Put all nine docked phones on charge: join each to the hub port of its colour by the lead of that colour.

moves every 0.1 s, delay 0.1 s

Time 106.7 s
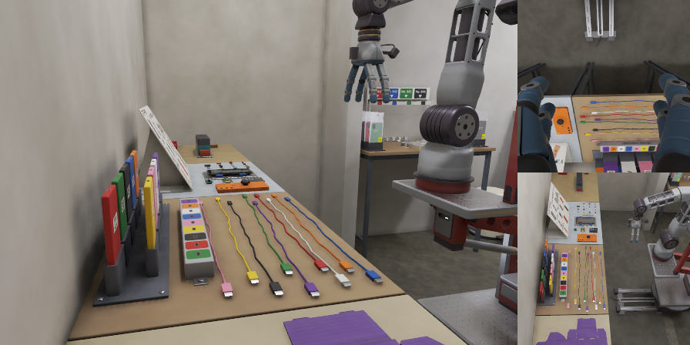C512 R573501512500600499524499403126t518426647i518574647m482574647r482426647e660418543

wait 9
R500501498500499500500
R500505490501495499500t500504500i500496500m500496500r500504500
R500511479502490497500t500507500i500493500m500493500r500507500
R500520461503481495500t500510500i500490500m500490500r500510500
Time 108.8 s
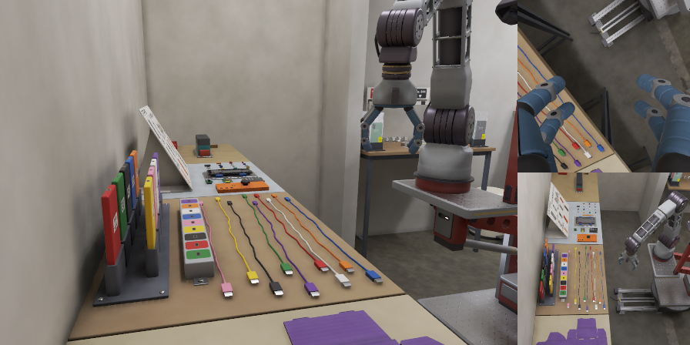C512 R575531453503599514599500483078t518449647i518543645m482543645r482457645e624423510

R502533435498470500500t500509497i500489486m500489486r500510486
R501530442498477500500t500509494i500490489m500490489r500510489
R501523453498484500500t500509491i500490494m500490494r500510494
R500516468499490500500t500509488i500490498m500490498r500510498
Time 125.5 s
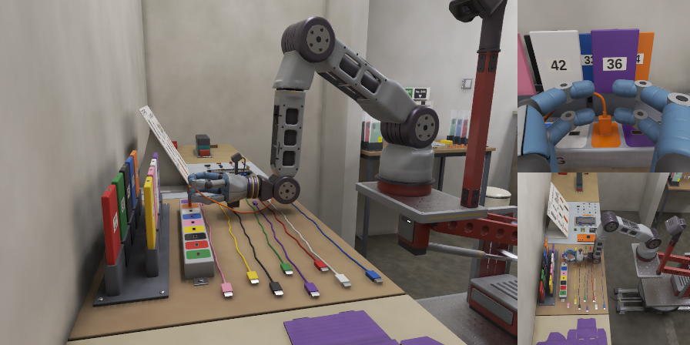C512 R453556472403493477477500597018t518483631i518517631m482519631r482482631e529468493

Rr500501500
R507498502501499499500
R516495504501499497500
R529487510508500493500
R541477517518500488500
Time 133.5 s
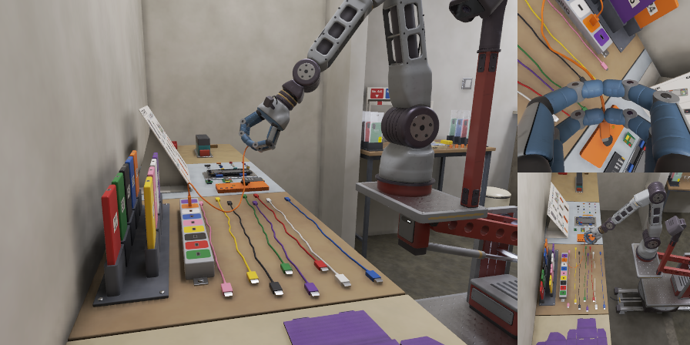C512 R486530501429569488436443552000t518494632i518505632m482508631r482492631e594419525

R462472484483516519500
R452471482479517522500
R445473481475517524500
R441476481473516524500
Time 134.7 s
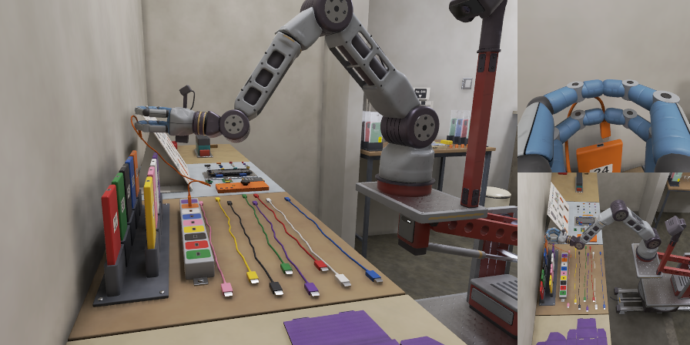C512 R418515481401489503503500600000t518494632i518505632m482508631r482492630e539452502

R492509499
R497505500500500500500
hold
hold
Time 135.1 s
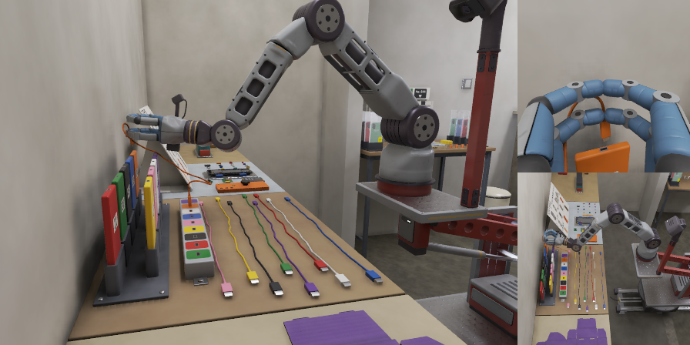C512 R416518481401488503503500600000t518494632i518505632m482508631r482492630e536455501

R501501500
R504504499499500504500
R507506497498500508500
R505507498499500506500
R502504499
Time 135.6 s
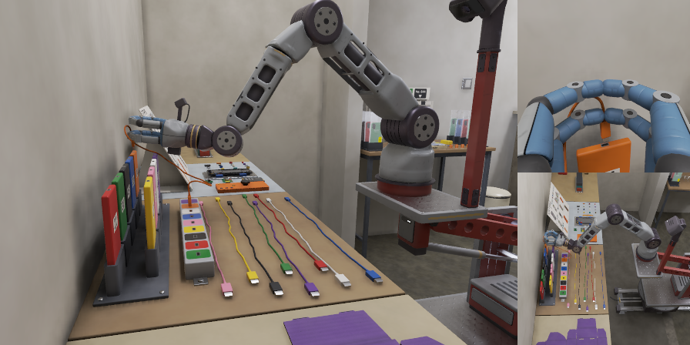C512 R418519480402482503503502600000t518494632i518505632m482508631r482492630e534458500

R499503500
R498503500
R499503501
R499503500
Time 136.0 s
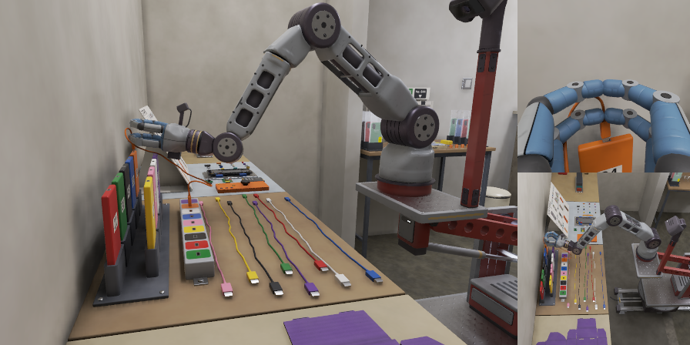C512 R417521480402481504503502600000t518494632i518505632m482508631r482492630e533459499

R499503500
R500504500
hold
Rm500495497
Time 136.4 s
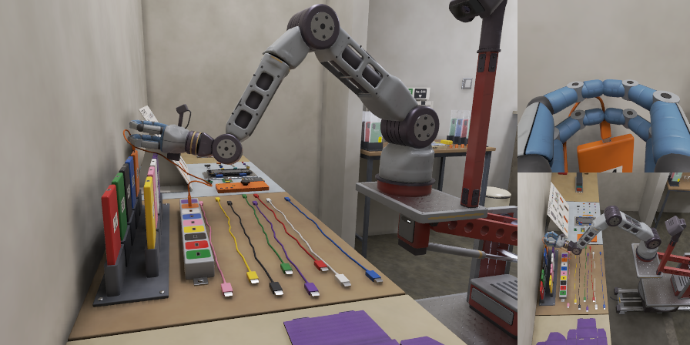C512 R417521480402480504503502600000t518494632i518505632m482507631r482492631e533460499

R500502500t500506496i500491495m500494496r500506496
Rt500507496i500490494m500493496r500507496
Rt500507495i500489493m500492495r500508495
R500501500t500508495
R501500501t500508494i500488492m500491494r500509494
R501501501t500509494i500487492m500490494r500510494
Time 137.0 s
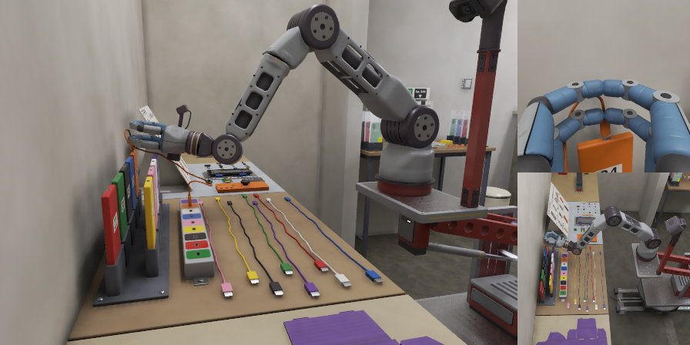C512 R417521480402481504503502600000t518494632i518505632m482507631r482492630e533459499

R500502500i500486491m500489493r500511493
R500503500t500510494m500488493r500512493
R501505500t500510493i500485490m500488492r500512492
R501506500t500511493i500484490m500487492r500513492
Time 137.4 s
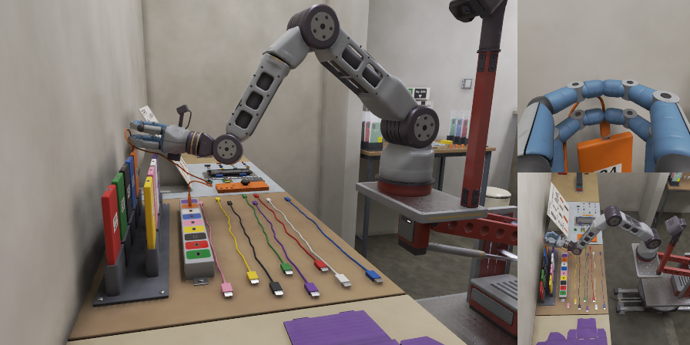C512 R417521480402480504503502600000t518495632i518505631m482507631r482492630e533460499

R500508500t500511492i500483489m500486491r500514491
R500510500
R501512500
R501514500
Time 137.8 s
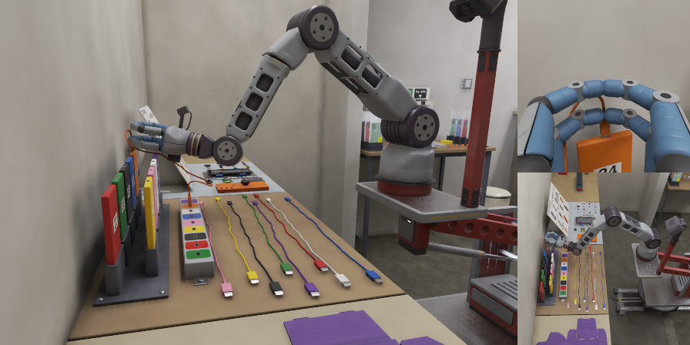C512 R417522480402480504503502600000t518495631i518505631m482507631r482492631e532460499

R499501500500500500500
R499500499500500499500m500486490
hold
R500501500
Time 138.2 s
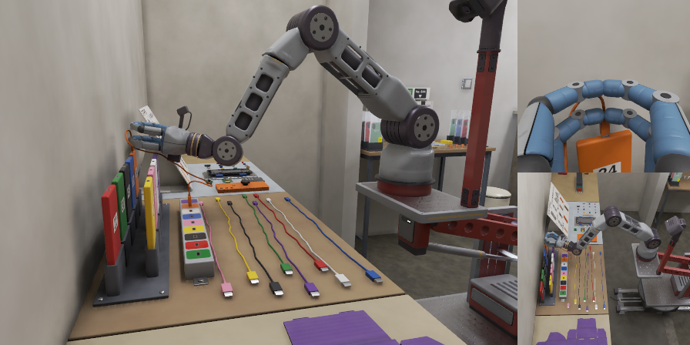C512 R417522480402480504504502600000t518495631i518505631m482508631r482493631e533460499

hold
hold
R500502500
R501504500
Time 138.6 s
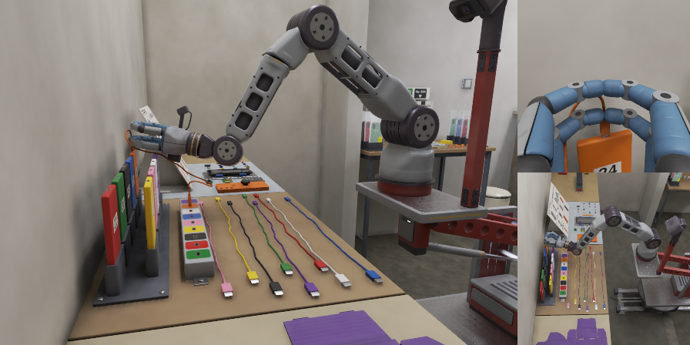C512 R417522480402480504503502600000t518495631i518505631m482507631r482492631e532460499

R501506500
R500509499
R500511499
R500513500
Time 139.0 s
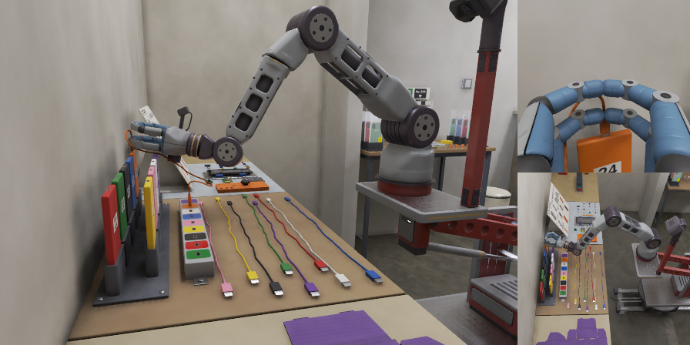C512 R418522480402479504504502600000t518495631i518505631m482508631r482493631e532461499

R500515500
R500518499
R500520499
R499501500500500499500
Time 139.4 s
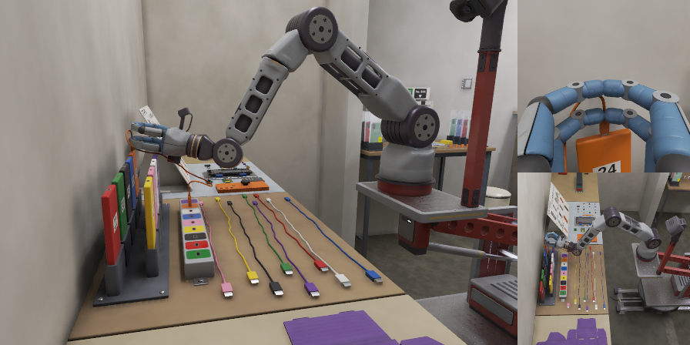C512 R418522480403478504504502600000t518495631i518505631m482508631r482493631e531462499

R499501499
hold
hold
R500500500
hold
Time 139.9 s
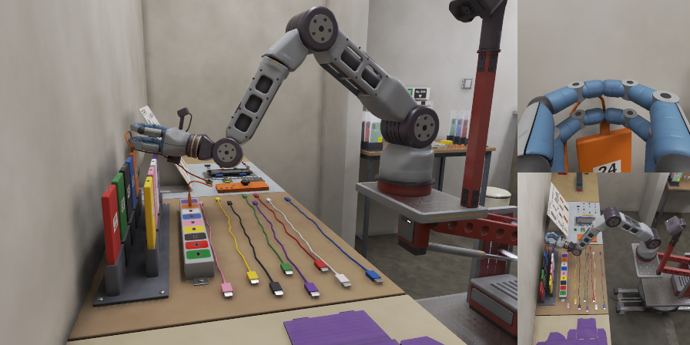C512 R417523480402479504504502600000t518495631i518505631m482508631r482493631e532461499

R500500500500499499500i500484489
Rt500506494i500489492m500490493r500509493
Rt500497497i500501497m500500497r500499497
R500500499t500490499i500511499m500508499r500492499
Rt500490500i500512500m500510500r500490500
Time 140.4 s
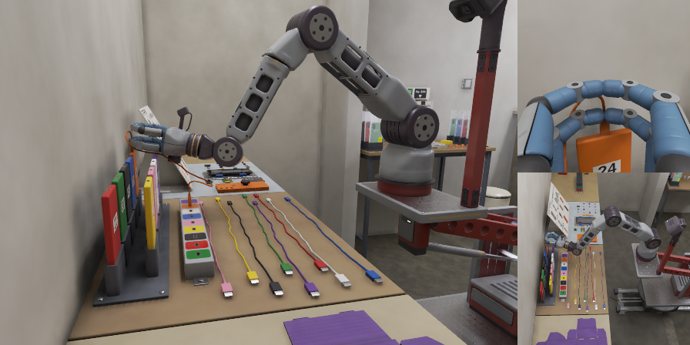C512 R417523480402480503503502600000t518492630i518505630m482508629r482492629e532460499

Rt500492501m500510501r500490501
Ri500505501m500505501r500494501
Rm500501500r500496501
Rm500499500
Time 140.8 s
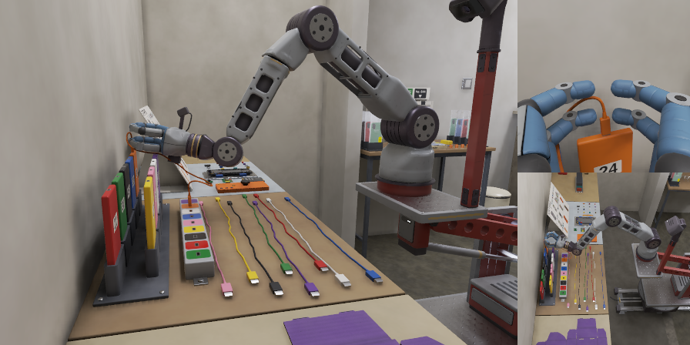C512 R418523480402480503503502600017t518483630i518516630m482518630r482482630e532460499

hold
R501499500r500499501
R510498502500500498500m500500501r500500501
R522497504502500496500
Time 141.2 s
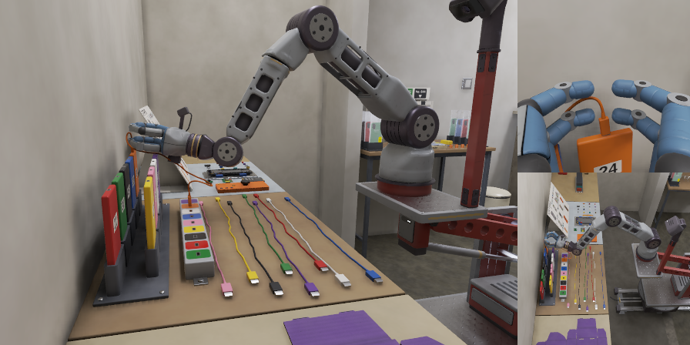C512 R418523480402480503503502600018t518483630i518517631m482517630r482481631e533459499

R541495503506498492500r500501500
R558494501512496488500r500502499
R568494495522493485500
R569498487532489482500
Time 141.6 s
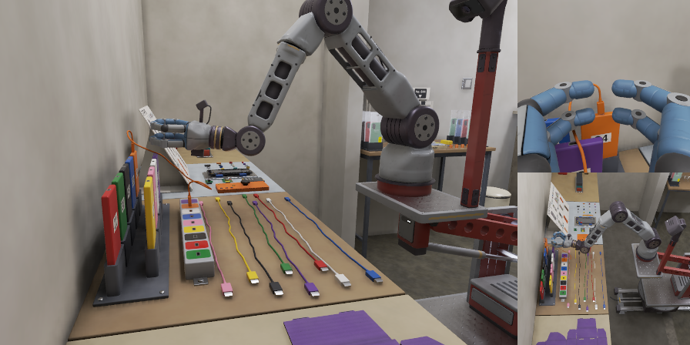C512 R434521481400491499500492600018t518483630i518517631m482517631r482482631e543447502

R566500480539484483500
R563503476542481485500
R559505472542477489500
R556505470542474491500
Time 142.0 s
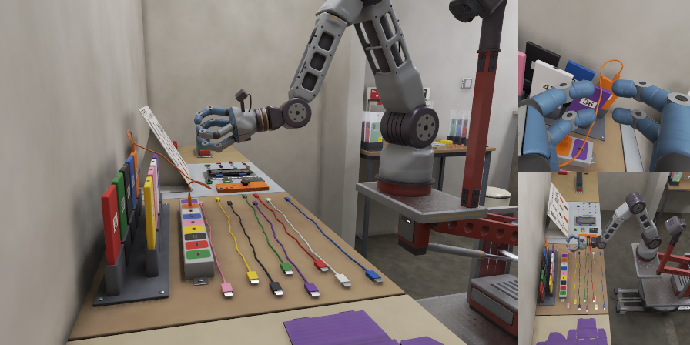C512 R466522472405523479469440574018t518483630i518517631m482517631r482483630e573427509

R552507469542471494500
R549508468541468496500
R546509468540466498500
R543509467539464500500
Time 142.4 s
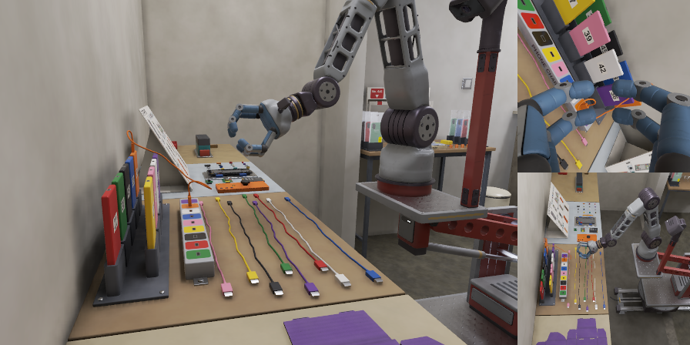C512 R489526458420547463446416509018t518483630i518517631m482517631r482483630e588421514

R540510467537462502500
R537510467535462503500
R530509473528467503500
R523507478521473502500
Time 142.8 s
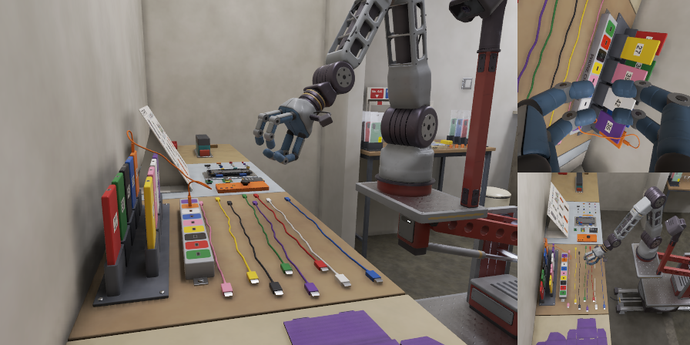C512 R506531445440567456465428440018t518483630i518517631m482517631r482483630e593420514

R519507482518477502500
R519506480517477502500
R521508477518473503500
R524509474521468503500
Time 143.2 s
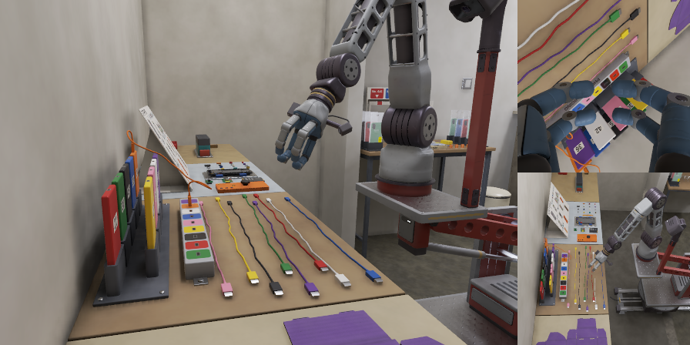C512 R514534438452576456490445417018t518483630i518517631m482517631r482483630e593420512

R527512472523464503500
R529514469524459503500
R529516467524455503500
R528518467523453503500
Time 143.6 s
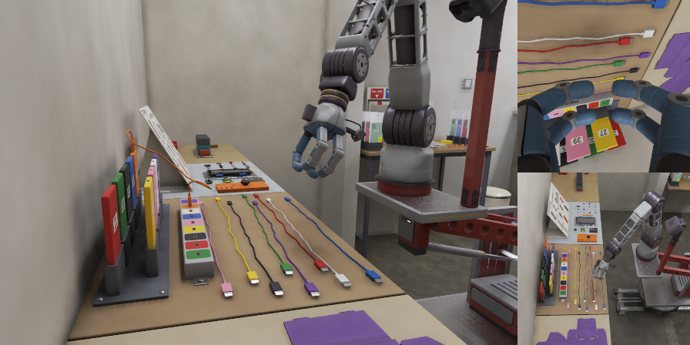C512 R528540425472589464547480414018t518483630i518517631m482517631r482483630e589424501

R527520468522453502500
R526522469522452500500
R524525471522452499500
R522529473522453498500
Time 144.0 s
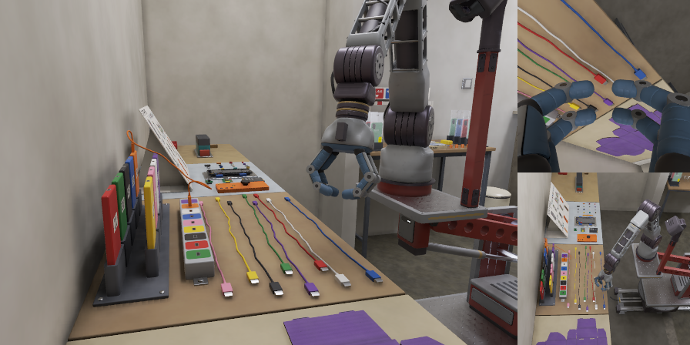C512 R540549412489598483593504464018t518483630i518517631m482517631r482483630e585432484

R517532477520458497500
R512535483516468495500
R508532490511480496500
R503524495506491498500
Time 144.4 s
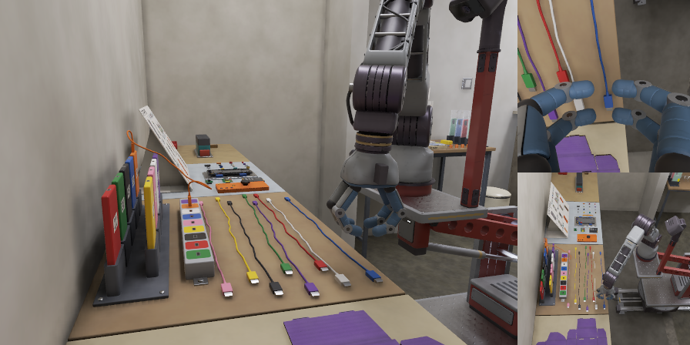C512 R547564404498600507598501519018t518483630i518517631m482517631r482483630e581445466

R501513498502498499500
hold
R500501501
R500500501500500500500
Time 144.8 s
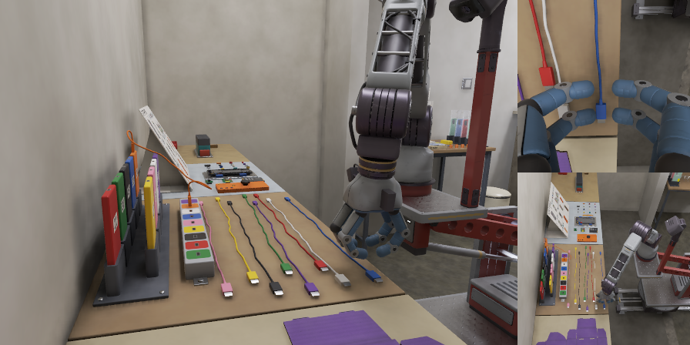C512 R548569403499599510597499524018t518483630i518517631m482517631r482483630e580447463

R500500500
R499501500
R498502501
R497505501
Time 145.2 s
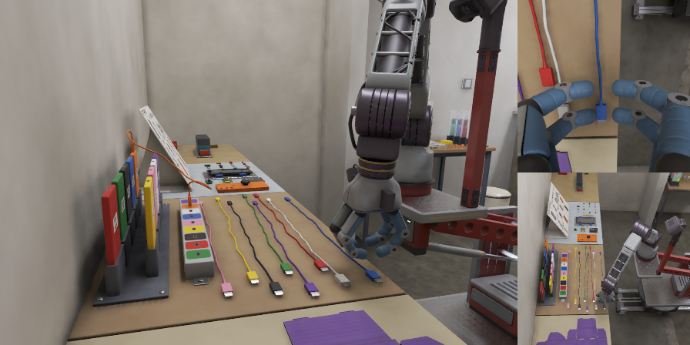C512 R547569403499599510597499524018t518483630i518517631m482517631r482483630e580447463

R497508501500501501500
R498511501
R500512501
R500512501
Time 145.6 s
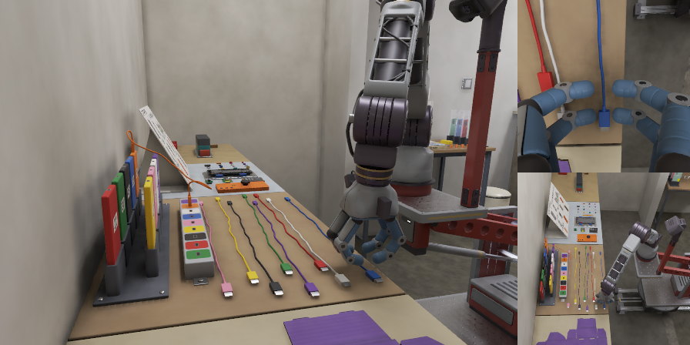C512 R547573404498599510597500523018t518483630i518517631m482517631r482483630e579449461

R500510500
R500507500
hold
hold
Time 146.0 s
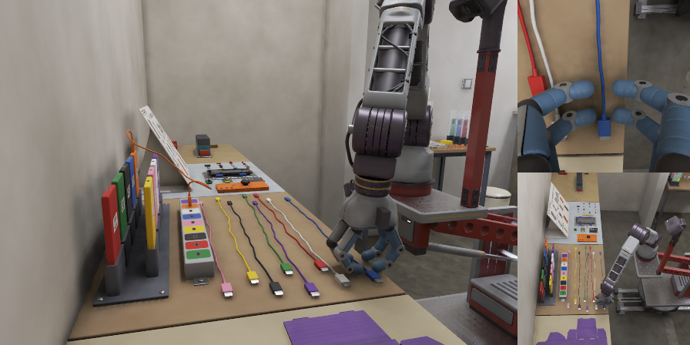C512 R546576404498599510597500523018t518483630i518517631m482517631r482483630e578451460

hold
Rt500503500i500497500m500496500r500503500
R500500499t500505500i500495500m500495500r500505500
Ri500495500m500495500
Rt500504500i500495500m500494500r500505500
Rt500503500i500495500m500495500r500505500
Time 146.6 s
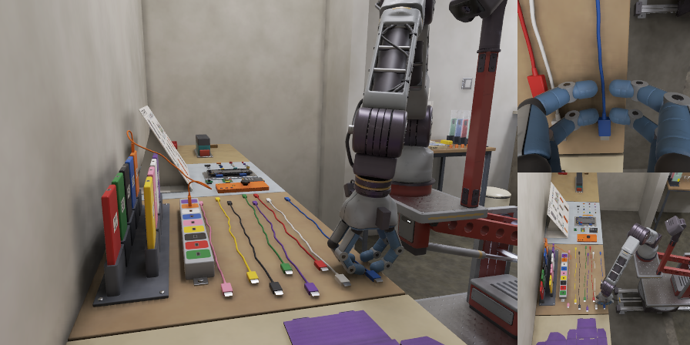C512 R546576404498599510597500523009t518487630i518512631m482513631r482487630e578451460

Rt500503500i500495500m500494500r500505500
Rt500503500i500495500m500494499r500505500
Rt500504500i500495500r500505500
Rt500504500i500495500m500499499r500500499
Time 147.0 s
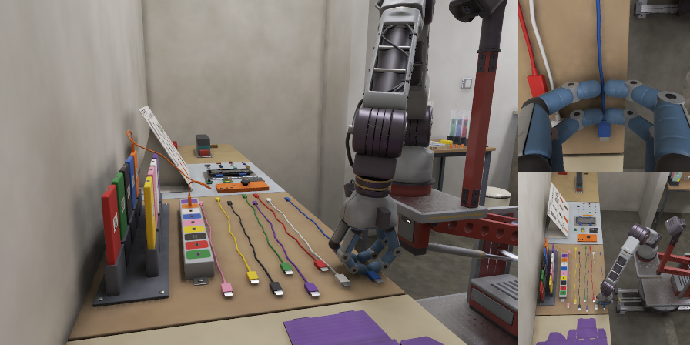C512 R546576404498599510597500523001t518491631i518507631m482508631r482491631e578451460

Rt500504500i500495500m500500499r500500499
Rt500505500i500494499
Rt500505499
Rt500506499
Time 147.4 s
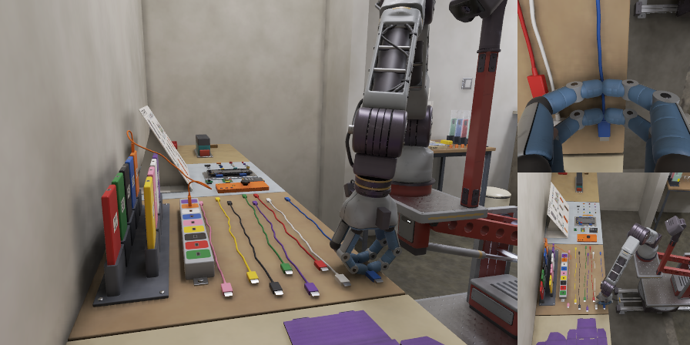C512 R546576404498599510597500523000t518494633i518506633m482508631r482491631e578451460

Rt500503497i500495496m500498499r500502499
Rt500505496i500490494m500493497r500506497
Rt500505495
Rm500494497r500506497
Rt500506496
Ri500490494m500493496r500507496
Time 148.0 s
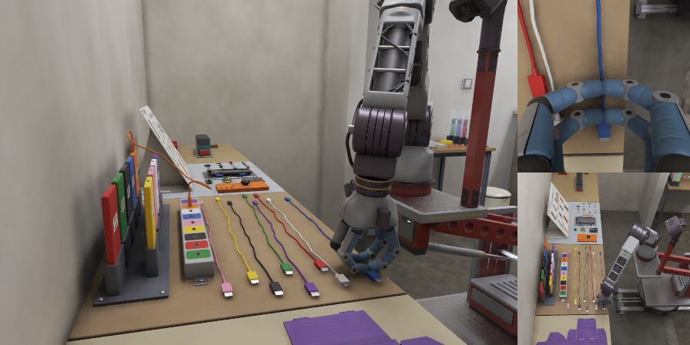C512 R546576404498599510597500523000t518494632i518505632m482506631r482492630e578451460

Rt500507496i500489493r500508496
Rt500508495i500488492m500492495r500509495
R500499500i500487492m500491494
R499490502499500501500t500508494m500490493r500510494
R498479506496503502500t500509494i500486491m500489493r500511494
R493468512490516503500i500485490m500488493r500512493
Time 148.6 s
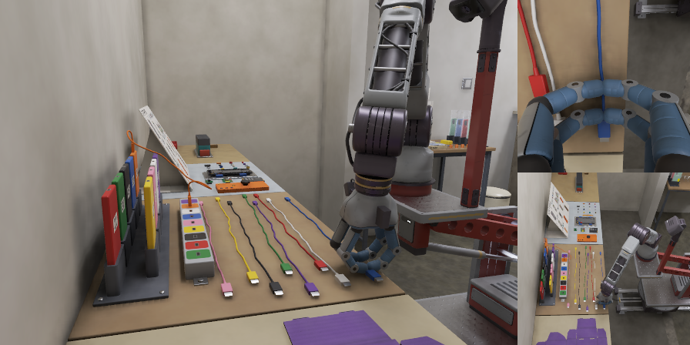C512 R546573404497600509597501522000t518494631i518505632m482507631r482492630e579447463

R487463518484531505500t500510493m500488492
R483465522480540505500i500484489m500487491r500513492
R481473522479544503500t500511492i500483488m500486490r500514491
R479479521478546501500i500482488
